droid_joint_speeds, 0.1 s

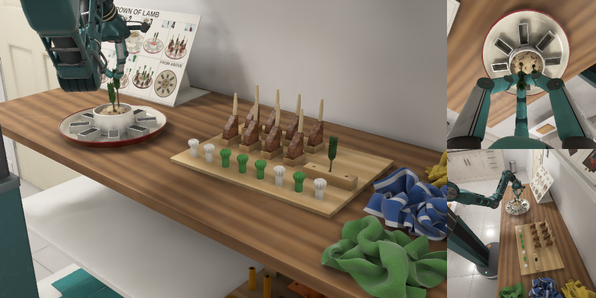R joints -45 37 95 -19 -96 -159, 465 337 1024, 0 -1 -100, -96 -28 0, 10, tips 0 -14 151, 12 7 152, -11 6 152. Torso joints 723. Base. Camera -402 -833 1415, 68 61 -40, 66 -75 -1

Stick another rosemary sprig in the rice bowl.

[-0.03, -0.05, 0.00, -0.02, 0.04, 0.03, 1.00, 0.000, 0.000, 0.000, 0.000, 0.000, 0.000, 0.000, 0.000, 0.000, 0.000, 0.000, 0.000, 0.00]
